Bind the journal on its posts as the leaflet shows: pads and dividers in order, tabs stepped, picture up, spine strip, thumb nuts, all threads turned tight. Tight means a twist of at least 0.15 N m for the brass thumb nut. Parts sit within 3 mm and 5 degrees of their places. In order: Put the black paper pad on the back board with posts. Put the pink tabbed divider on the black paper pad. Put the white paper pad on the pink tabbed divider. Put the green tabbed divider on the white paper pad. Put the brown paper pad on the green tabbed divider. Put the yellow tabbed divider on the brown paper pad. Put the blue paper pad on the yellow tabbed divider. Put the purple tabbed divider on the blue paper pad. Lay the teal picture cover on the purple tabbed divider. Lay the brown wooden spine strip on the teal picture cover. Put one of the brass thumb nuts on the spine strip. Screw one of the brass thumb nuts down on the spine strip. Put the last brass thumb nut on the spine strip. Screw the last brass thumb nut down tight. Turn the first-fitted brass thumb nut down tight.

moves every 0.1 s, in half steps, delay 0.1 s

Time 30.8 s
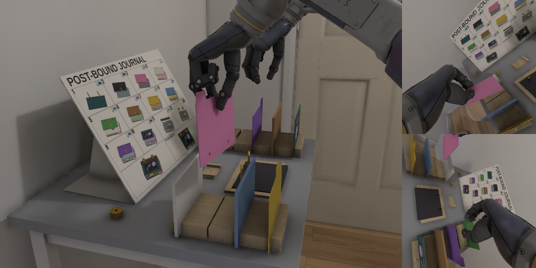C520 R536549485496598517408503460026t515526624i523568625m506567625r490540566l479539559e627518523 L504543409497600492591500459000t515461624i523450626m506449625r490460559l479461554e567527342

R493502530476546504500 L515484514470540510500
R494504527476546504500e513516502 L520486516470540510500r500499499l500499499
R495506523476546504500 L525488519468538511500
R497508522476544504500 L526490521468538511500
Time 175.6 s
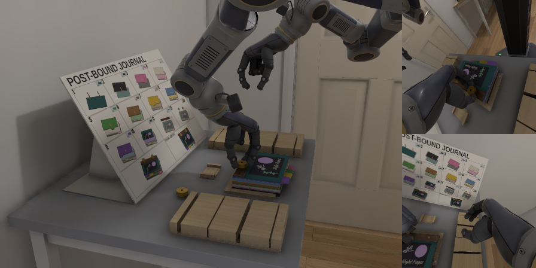C520 R532556495481594472419501558026t515527624i523567625m506568626r490540566l479539560e621538540 L520589447500600500410500456018t515471624i523438625m506439625r490457556l478459551e518494381

Re498502501 L504498501500614500500e518538591
L504498501500614500500
L504498499500600500500
L504498501500556500500
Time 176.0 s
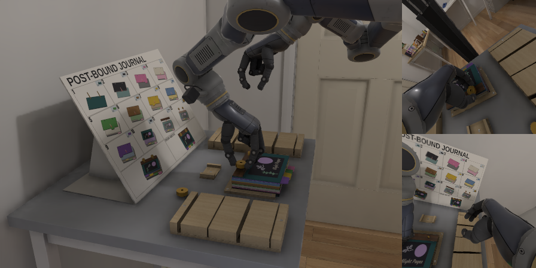C520 R532556495481594472419501558026t515527624i523567625m506568626r490540566l479539560e621538540 L520589447500600500408500540018t515471624i523438625m506439624r490457556l478459551e522501400

L504498501500518500500
hold
hold
L504498499500496500500t499491498i500504499m500505498
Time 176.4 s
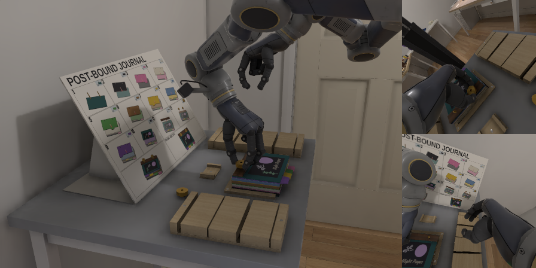C520 R532556495481594472419501558026t515527624i523567625m506568626r490540566l479539560e620538540 L520589447500600500422500562018t515471624i523438625m506439624r490457556l478459551e524501405

L504498499500486500500t500498500i500501500m500501500
L500500500502448499500t500501500i500499500m500499500
L498500501502408499500t500502500i499497500m500498500
L497500499502390499500t500503500i499497500m500497500
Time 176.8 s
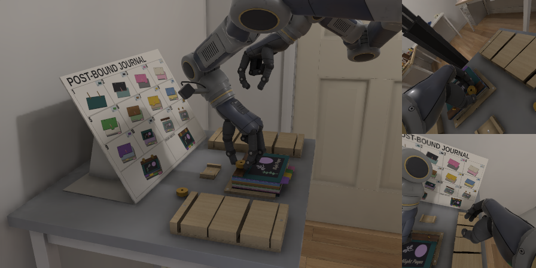C520 R533556495481594472419501558026t515527624i523567625m506568626r490540566l479539560e621538540 L520589447500600500412500547020t515472625i524436626m506438625r490457556l478459551e523501402

L499498496500386500500t500504500i500497500m500496500
L501498497500386500500t500502500i500497500e486480395
L501498497502386499500i500497500m500498500r500501501l500501501
L503498497502386499500m500498501r500501502l501502503
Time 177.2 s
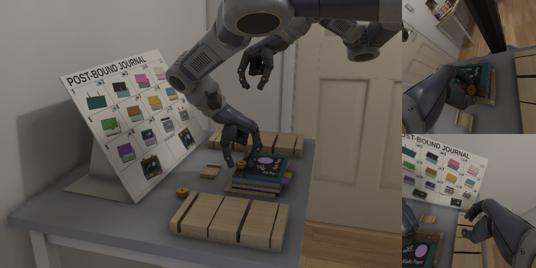C520 R532556495481594472419501558026t515527624i523567625m506568626r490540566l479539560e621538540 L519589447500600499407500464028t515476625i523432626m506434625r490457556l478459551e518499381

L503498497502388499500r500502506l501502505
L501498497501390502500m501498500r500501504
L502498499501394502500
L504498499503420501500r500500502l500500502
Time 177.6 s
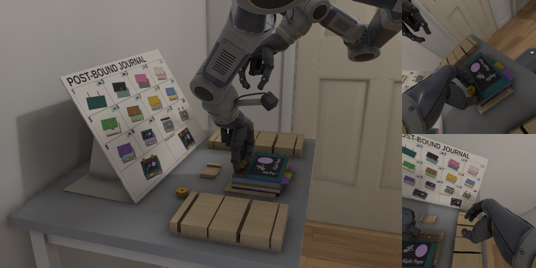C520 R532556495481594472419501558026t515527624i523567625m506568626r490540566l479539560e621538540 L519589447500600499466500406030t515476625i523430626m506432625r490459561l479461556e520489365

L504498499500450500500
L501500497500464500500r500500502l500500502
L501500497501466502500r500500502
L502498499501466502500r500500502l501500502e507478540
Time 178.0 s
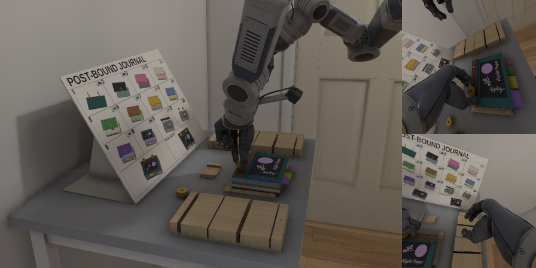C520 R532556495481594472419501558026t515527624i523567625m506568626r490540566l479539560e621538540 L520589447501600500513500401030t515476625i523430626m507431625r490459563l478461558e521477373

L502498499500466500500r500500502e504490524
L501498497500458500500e503496522
L502498499500434500500r500501501e501502534
L502500499500414500500t500496500i500505500m500503501e493528523
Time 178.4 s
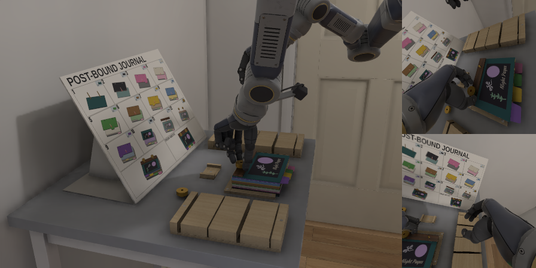C520 R532556495481594472419501558026t515527624i523567625m506568626r490540566l479539560e620538540 L520589447500600501541501409030t515476625i523430626m507431625r490459565l479461560e523474379

L503502497498402501500t500499500i500506500m500504501e484558514
L503500497497396499500i500507500m500505500
L502500499500392500500i500507500m500506500e489574542
L503500501500390500500i500507500m500506500
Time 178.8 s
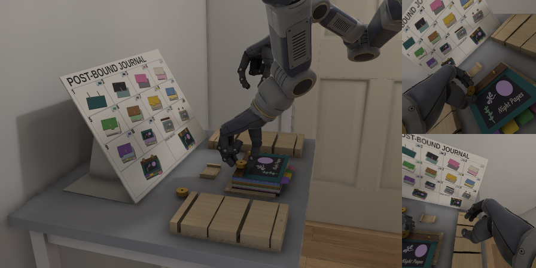C520 R532556495481594472419501558026t515527624i523567625m506568626r490540566l479539560e620538540 L520589447501600500591500458024t515475625i523436626m507435626r490460566l479461560e520483385

L504500499498426501500i500500499m500503500
L504500501498478501500t501494499i500503498m499502498r500500499l500500499
L502500499500534500500t501488497i499505498m499504497r500500497l500500498
L499500498502582499500t502484496i499508498m499507496l501500497
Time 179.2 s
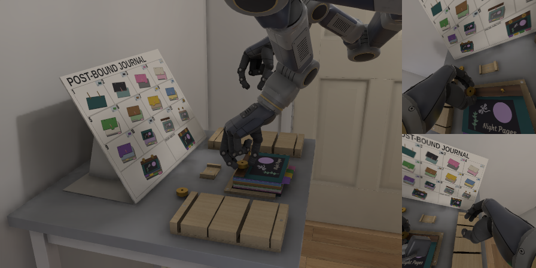C520 R532556495481594472419501558026t515527624i523567625m506568626r490540566l479539560e621538540 L520589447500600499600500509021t515474624i524440625m506438626r490460566l479461559e520494392

L499498498503606501500t501486496m500507497r500500497e496460419
L499498498503614501500r500500497l501499497e504452423
L499498498502616499500t499486497r500500497e510446442
L497498499500614500500m500506498r500500497l500500498
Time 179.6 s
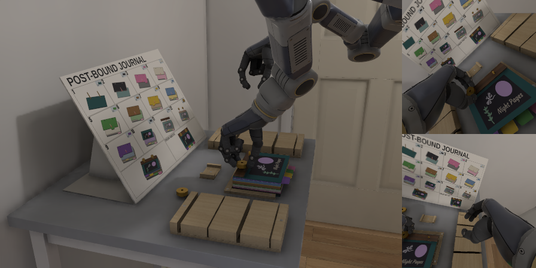C520 R533556495481594472419501558026t515527624i523567625m506568626r490540566l479539560e620538540 L520589447500600500581500441017t516473624i524441625m506439625r490460562l479461556e519486377

L497498499501614502500r500499497l500500498
L497498499503616501500
L497498499502616499500t498486496r500499498l500499498e500500519
L500496500502616499500e490538508
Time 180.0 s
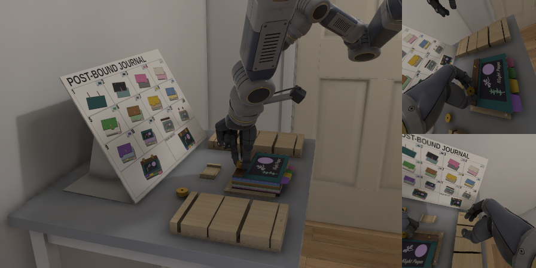C520 R533556495481594472419501558026t515527624i523567625m506568626r490540566l479539560e621538540 L520589447500600500507500400017t516473625i524441625m506439625r490460558l479460553e521476375

L500498500500616500500e482576497
L497498499500614500500m500504499r500499499l500499499e483596506
L495498497500614500500e490590539
L496500499499614503500
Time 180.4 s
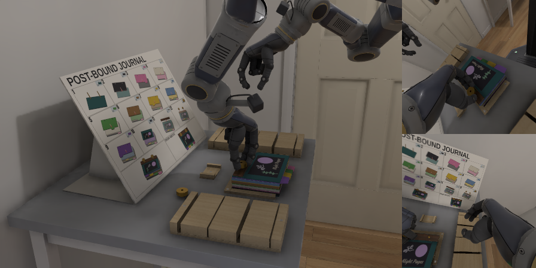C520 R532556495481594472419501558026t515527624i523567625m506568626r490540566l479539560e620538540 L520589447500600501427501431018t516473624i524441625m506439625r490459557l478459552e519490376

L496500501499614503500t497487496i498508497m500506497r499499499
Re498498501 L497498503500614500500e517538602
L499500503500614500500
L499500503501610502500
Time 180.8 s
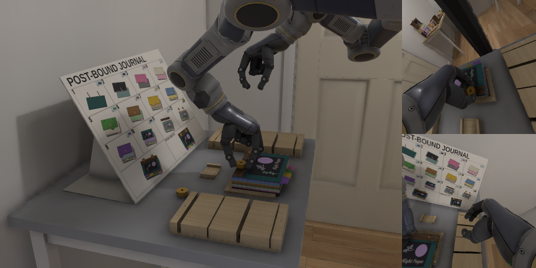C520 R533556495481594472419501558026t515527624i523567625m506568626r490540566l479539560e620538540 L520589447501600501401500511017t515471624i524440626m506438626r490458556l478459551e520500394

L499498504499576503500
L501498504498530501500
L501498504500506500500
hold
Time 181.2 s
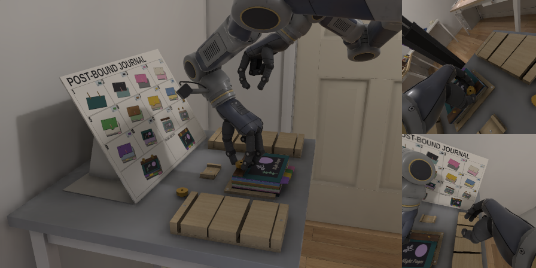C520 R532556495481594472419501558026t515527624i523567625m506568626r490540566l479539560e620538540 L520589447500600500421501562017t515471624i524440626m506438625r490458556l478459551e524501406

Lt499490498m500506498r500499500
L501498504501496502500t500496499i499504499m500503499
L501498504501490502500t500501500i500499500m500499500r500501500
L501500502503456501500t500502500i500498500m500498500r500501500
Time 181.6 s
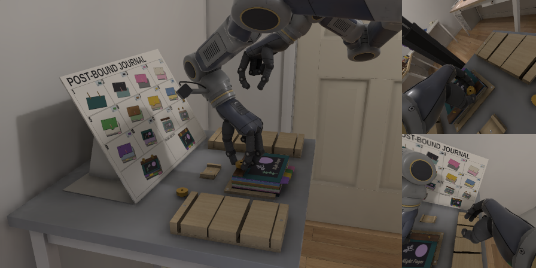C520 R532556495481594472419501558026t515527624i523567625m506568626r490540566l479539560e621538540 L520589447500600499421501561018t515472624i524440626m507437626r490457556l478459551e524501406

L501500502503414501500t500503500i500497500m500498500
L500498500500392500500t500504500i499497500m500497500
L501498497500388500500i499494499m500495499r500500503l500501501
L501498496502386499500t500501500i499494499r500501504l501502505
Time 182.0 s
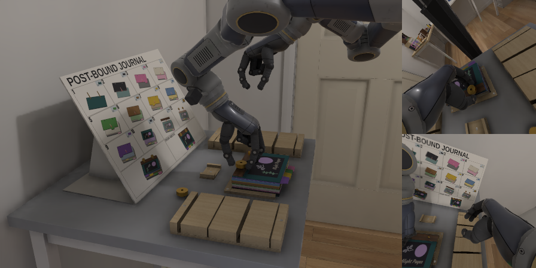C520 R532556495481594472419501558026t515527624i523567625m506568626r490540566l479539560e621538540 L520589448500600500401500511025t515475624i524435626m507434626r490458556l478459551e520501394

Re498498501 L501498496502386499500i500496499r500503504e494476392
L501498497502386499500i500499500r500501505l500501503
L502498499502386499500i500501500r500500504l500500502
L501498497500388500500r500499503l500500502
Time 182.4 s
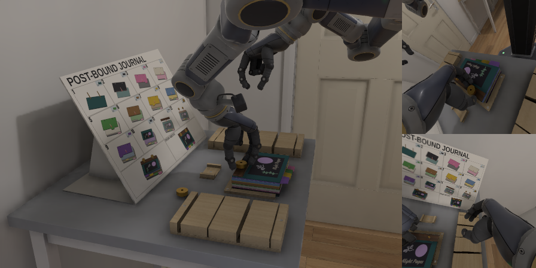C520 R532556495481594472419501558026t515527624i523567625m506568626r490540566l479539560e621538540 L520589447500600500427500431031t514476624i524429625m507430625r490460562l479461556e518496371

L501498497500392500500r500500502
L502498499503414501500r500500502l500500502
L502498499501446502500
L502498499500464500500l501500501
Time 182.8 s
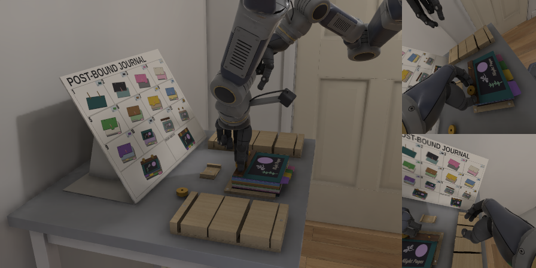C520 R532556495481594472419501558026t515527624i523567625m506568626r490540566l479539560e621537540 L520589447501600500496500400031t514476624i524430625m507430625r490460565l478461558e521482368

L502498499500468500500
L501500497501468502500
L502498499501468502500e505486528
L502498499500466500500e501496516
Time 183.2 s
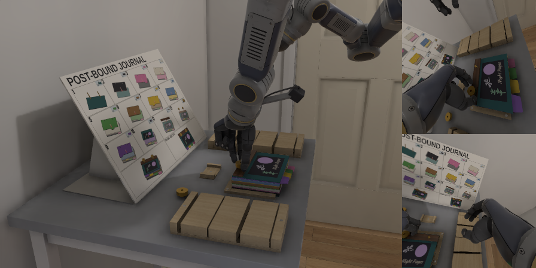C520 R532556495481594472419501558026t515527624i523567625m506568626r490540566l479539560e621537540 L520589447500600500523500403031t514476624i524430625m507430625r490460566l479461559e522474377

L502500499500448500500e501498529
L502500499500422500500e497514530
L502500499500406500500t501496500i500504500m500504500e487548513
L503500497498398501500t501500500
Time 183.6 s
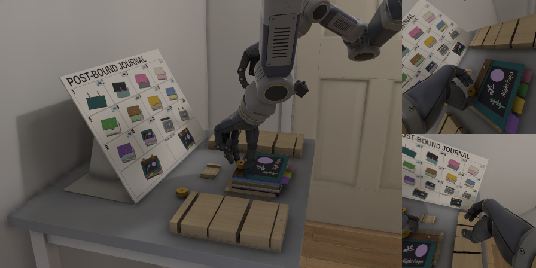C520 R532556495481594472419501558026t515527624i523567625m506568626r490540566l479539560e621538540 L519589448500600501561501421031t514476624i524430625m507430625r490460566l479461559e522475382

L503500497498394501500i500504500m500504500e487572538
L502500499500390500500t500502500i500504500m500504500
L502500499500406500500i500504500m500504500
L503500501500452500500i500504500m500504500
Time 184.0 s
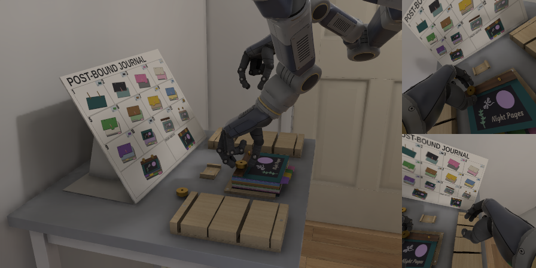C520 R532556495481594472419501558026t515527624i523567625m506568626r490540566l479539560e620538541 L519589447500600500599500489025t515476624i524435625m507435625r490460566l479461559e520490388

L503500501500506500500i500499500m499500500
L502500499500560500500t500495499i500501499m500502499r500500499
L502498499500596500500t501490498i499504499m500504498r500500497l500500498
L501496497502610499500t501486497i499506498m500506497l500500497e501456420
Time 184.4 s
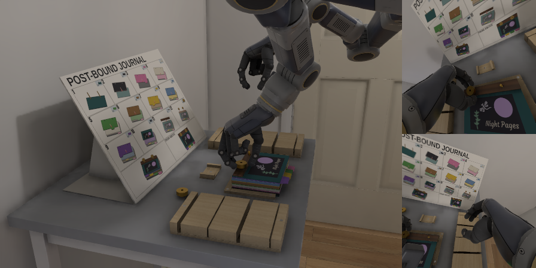C520 R532556495481594472419501558026t515527624i523567625m506568626r490540566l479539560e620538541 L520589447500600500599500489023t515475624i524437625m506436625r490460566l479461559e519492388

L502498499502614499500r500500497e506448430
L502498499503616501500i499506499m500507498r500500497l501499498e511448452
L500498500503614501500r500500497l501499498
L499498498502614499500t500489497r500500497l501499498
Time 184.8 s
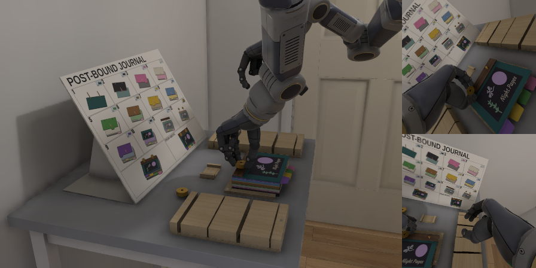C520 R532556495481594472419501558026t515527624i523567625m506568626r490540566l479539560e620538541 L520589447500600500557500418018t516472624i523439625m506438624r490460562l479460556e520481374

L499496498502616499500r500500497l500500498
L500496500502616499500e494516515
L501498502500614500500t499488497r500499498l500500498e485556505
L500498500500614500500e482588502
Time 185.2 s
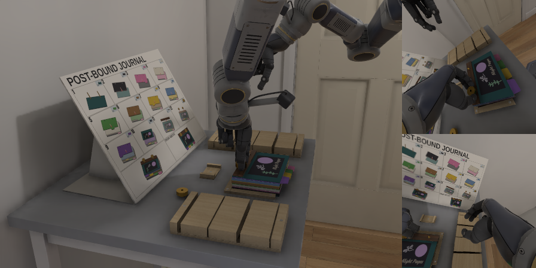C520 R532556495481594472419501558026t515527624i523567625m506568626r490540566l479539560e620538541 L520589447500600501473501404018t516473624i523440625m507439625r490460559l479460553e521478376

L499498498500614500500e485600520
L497500499498612501500m499504498r500499499l500499499
L497500499499612503500
Re500500500 L498498501501614502500e514538601
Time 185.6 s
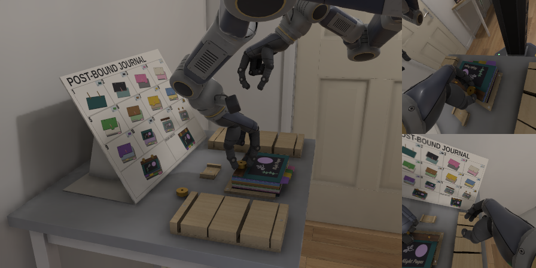C520 R532556495481594472419501558026t515527624i523567625m506568626r490540566l479539560e621538541 L520589447500600500409501458018t516472624i523439625m506438625r490459557l479459552e518495381

L499498503500614500500t499489497m500506497r499499499e521538596
L501500502498614501500
L501498502498596501500
L501498502498552501500
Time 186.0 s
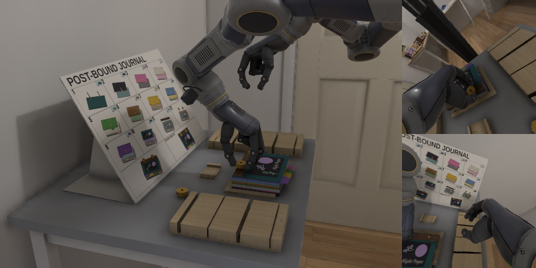C520 R532556495481594472419501558026t515527624i523567625m506568626r490540566l479539560e621538540 L520589447501600501409500542018t516471624i523438626m506438625r490458556l478459551e522501401

L501498502501516502500
hold
hold
L501498502500496500500t499494499i500504499m500504499
